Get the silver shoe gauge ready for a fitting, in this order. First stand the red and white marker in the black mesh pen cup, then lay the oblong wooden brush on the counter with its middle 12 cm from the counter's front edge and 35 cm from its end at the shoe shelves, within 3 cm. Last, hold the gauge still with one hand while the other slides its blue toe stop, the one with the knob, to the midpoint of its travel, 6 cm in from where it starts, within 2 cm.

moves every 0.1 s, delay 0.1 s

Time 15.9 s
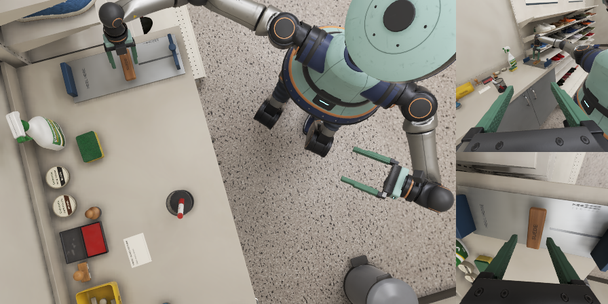C585 R421805354491595472595517527062e484775401 L588753265412526540544514589080e671802246

hold
hold
hold
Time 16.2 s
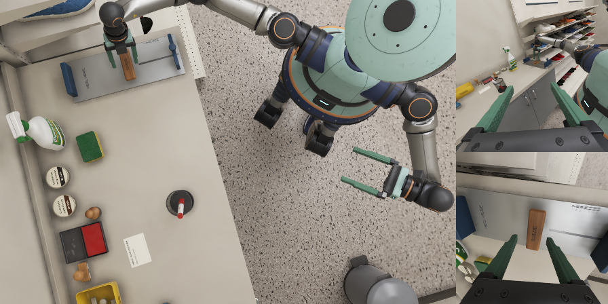C585 R421806354491595472595517527062e485775402 L588753265412526540544514589080e671802246

R500500499
hold
R500500499
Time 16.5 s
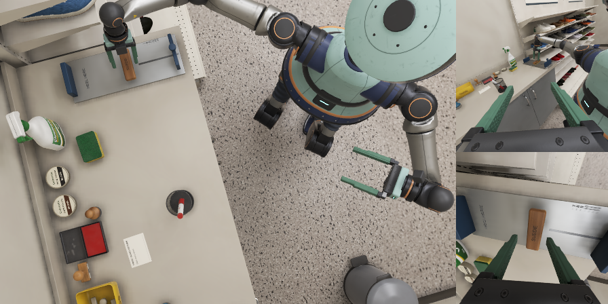C585 R421806354491595472595517527062e484775402 L588753265412526540544514589080e671802246

hold
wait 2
R499510502
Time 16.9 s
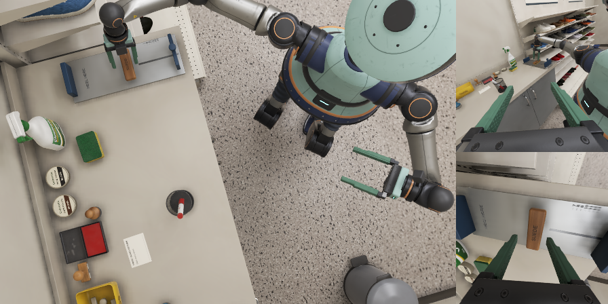C585 R421806354490595472595517527062e484775402 L588753265412526540544514589080e671802246

R499519503
R499520503
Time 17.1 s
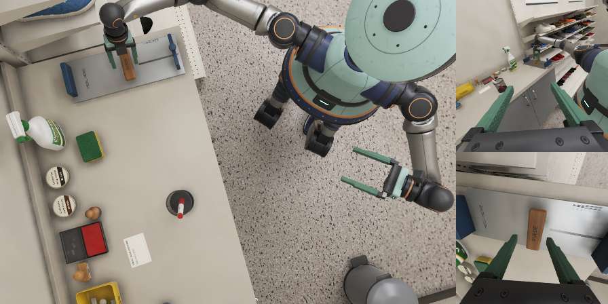C585 R421807354490595472595517527062e485775403 L588753265412525540544514589080e671802246

R500516501
R500510500
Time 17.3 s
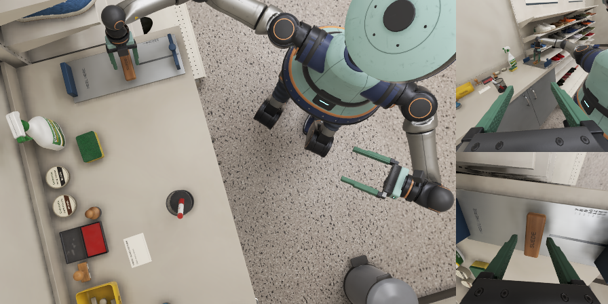C585 R420812354490595472595517527062e486775404 L588753265412526540544514589080e671802246

hold
hold
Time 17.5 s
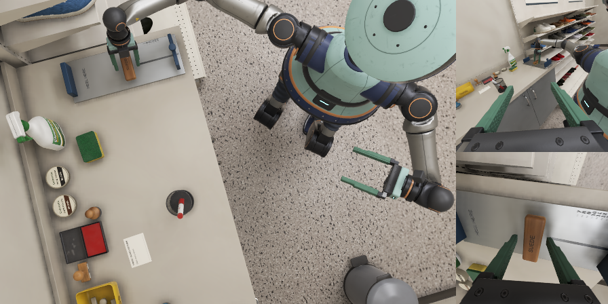C585 R421814354490595472595517527062e486775405 L588753265412526540544514589080e671802246

R500499500500500500460
R500499500500500500460
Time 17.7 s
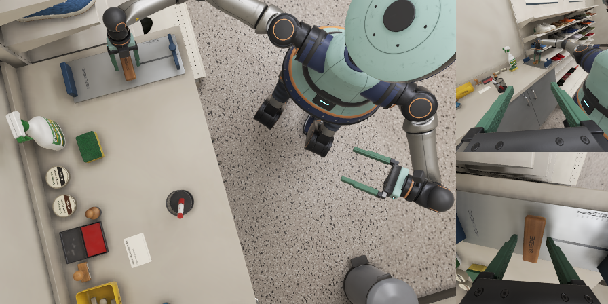C585 R420814354490595472595517527062e486775405 L588753265412526540544514589080e671802246

R500500500500500500460
R500500500500500500460
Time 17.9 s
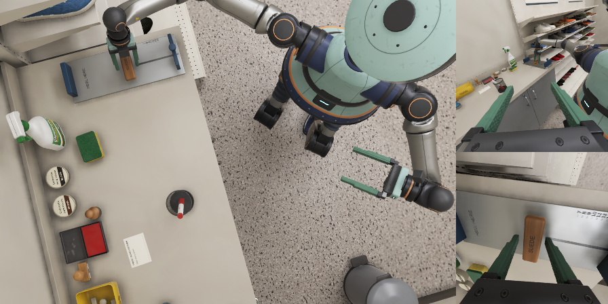C585 R420814354490595472595517527052e486775405 L588753265412526540544514589080e671802246

R500500500500500500460
R500500500500500500490
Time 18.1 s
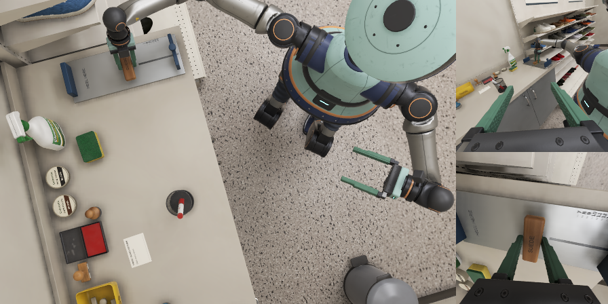C585 R420814354490595472595517527038e486775405 L588753265412526540544514589080e671802246

R500500500500500500490
R500500500500500500490
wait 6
R500500501
hold
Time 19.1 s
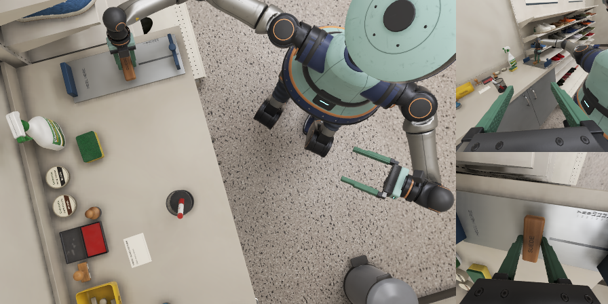C585 R420814354490595472595517527037e486775405 L588753265412526540544514589080e671802246

hold
hold
R503490495
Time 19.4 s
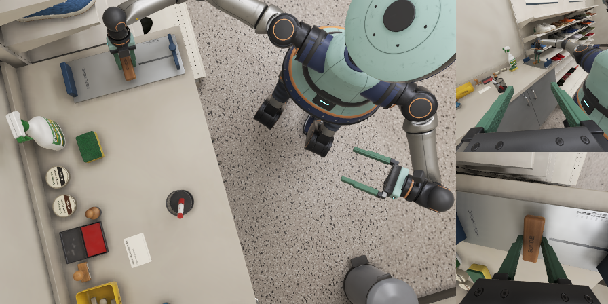C585 R420814355490595472595517527037e486775405 L588753265412526540544514589080e671802246

R508481488500499500500
R516479477501498500500
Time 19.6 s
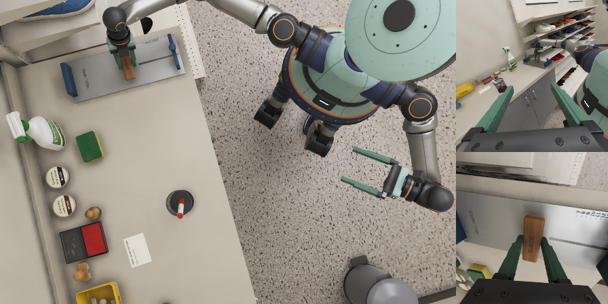C585 R421813354491595472595517527037e486775405 L588753265412526540544514589080e671802246

R523482467500497500500
R527487462500497500500
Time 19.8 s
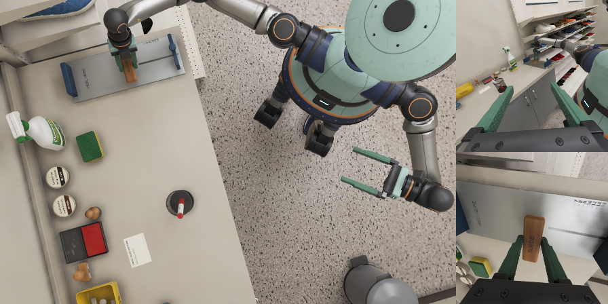C585 R424808349491596472594517528037e485775403 L588753265412526540544514589080e671802246

R529492461500497500500
R529496461499496500500
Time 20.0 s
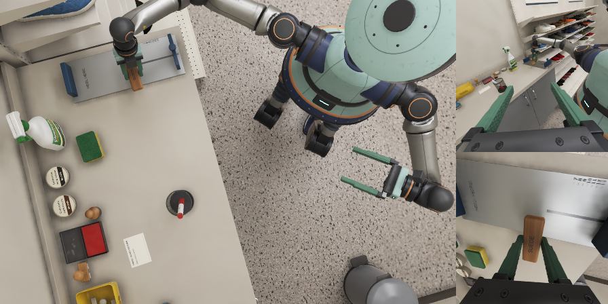C585 R430805341491596472594517530037e484776401 L588753265412526540544514589080e671802246

R529499460499496500500
R528502460500496499500
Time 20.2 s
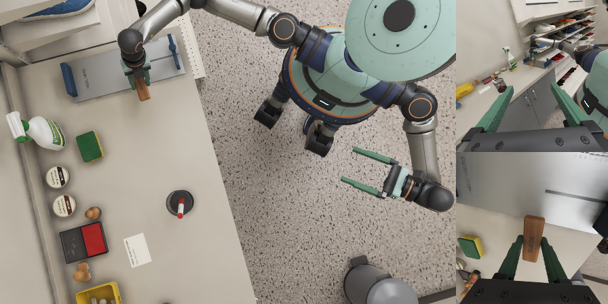C585 R437804332492596472593518533037e483776399 L588753265412526540544514589080e671802246

R529504460500496499500e492504480
R529507460499496500500e493502481
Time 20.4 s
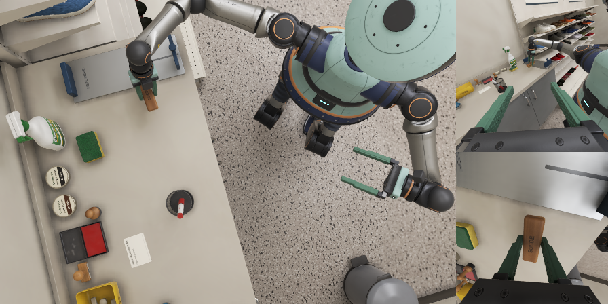C585 R443804323493596472592517536037e481778394 L588753265412526540544514589080e671802246

R528510462499496500500
R526515465500497500500
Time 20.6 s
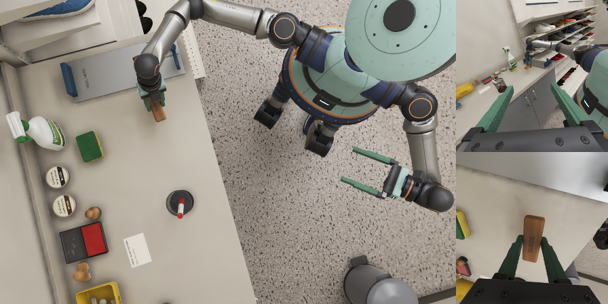C585 R449806315494596471591517538037e480778390 L588753265412526540544514589080e671802246

R522520469500498500500
R515520480
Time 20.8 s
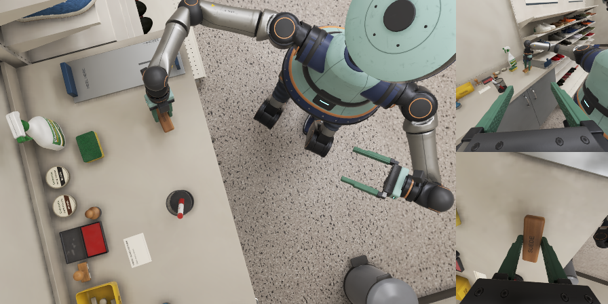C585 R455809307494596471590517540037e479780386 L588753265412526540544514589080e671802246

R507517491500499500500
R503511497
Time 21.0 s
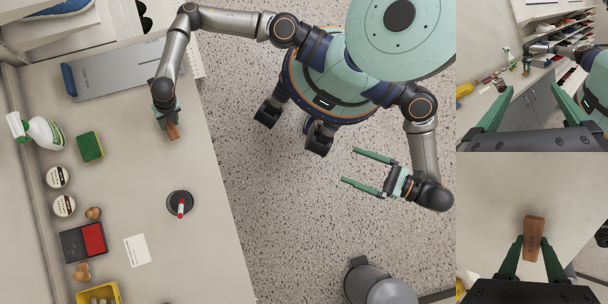C585 R458813301495596471589517541037e478781383 L588753265412526540544514589080e671802246

R501504499499499500521
R500501500
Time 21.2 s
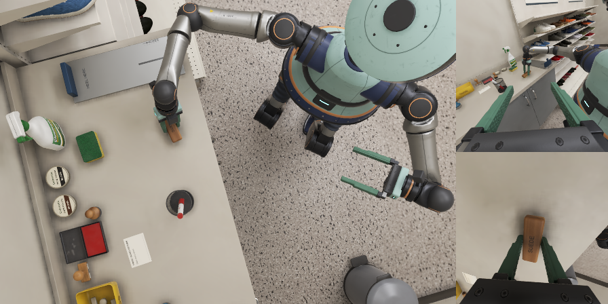C585 R459816301495596471589517542037e478782383 L588753265412526540544514589080e671802246

R500501500500500500500
hold
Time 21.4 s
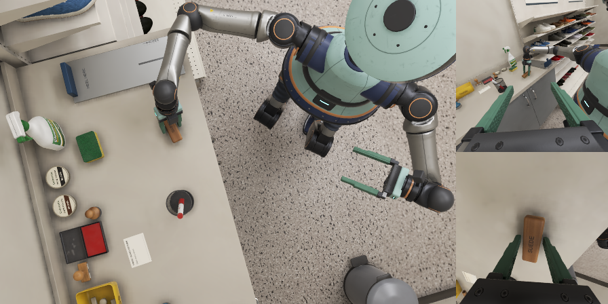C585 R459816301495595471589518542051e479782383 L588753265412526540544514589080e671802246

hold
hold
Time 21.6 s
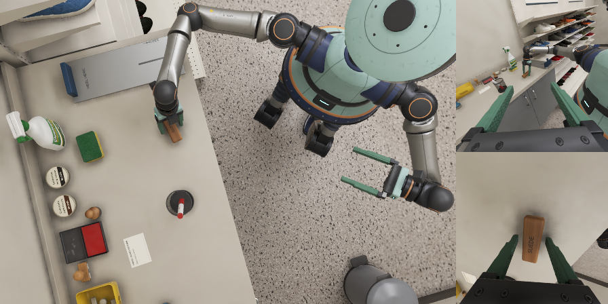C585 R459816300495596471589518542058e478782383 L588753265412526540544514589080e671802246

R500485500 L489506507
R499471502 L478512515
